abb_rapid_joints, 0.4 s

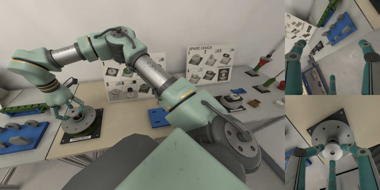R joints 107 5 -103 82 -102 98 40, 504 41 135, 1 0 -100, -100 -6 -1, 49, tips 0 -32 146, 28 16 146, -29 16 146. L joints 114 66 -86 133 -145 118 -104, 470 335 269, 63 17 -76, -42 -75 -51, 142, tips 0 82 147, 71 -41 147, -71 -41 147. Torso joints 301. Base. Head -40 46. Camera 88 -49 518, 54 -45 -72, -64 -77 0
T_ROB_R: MoveAbsJ [106.8,4.9,-102.8,81.8,-101.9,97.6,40.4], vmax, fine, tool0;
T_ROB_R: g_MoveTo 49.0;
T_ROB_R: Set_thumb [0.0,-32.3,146.0];
T_ROB_R: Set_index [28.2,15.7,146.0];
T_ROB_R: Set_middle [-28.7,16.2,146.0];
T_ROB_L: MoveAbsJ [114.2,65.8,-85.6,133.0,-145.1,118.4,-103.8], vmax, fine, tool0;
T_ROB_L: g_MoveTo 142.1;
T_ROB_L: Set_thumb [0.0,82.0,146.6];
T_ROB_L: Set_index [71.1,-41.0,146.5];
T_ROB_L: Set_middle [-71.0,-41.0,146.6];
Set_torso [301.3];
Set_base [0.0,0.0,0.0];
Set_head [-39.5,45.6];

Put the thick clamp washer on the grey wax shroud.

T_ROB_R: MoveAbsJ [106.4,5.2,-103.0,82.4,-102.2,97.1,40.9], vmax, fine, tool0;
T_ROB_R: g_MoveTo 34.4;
T_ROB_R: Set_thumb [0.0,-22.0,142.7];
T_ROB_R: Set_index [13.1,7.6,140.8];
T_ROB_R: Set_middle [-13.6,8.0,140.5];
T_ROB_L: Set_middle [-71.1,-41.0,146.5];
Set_base [-0.1,0.1,0.0];
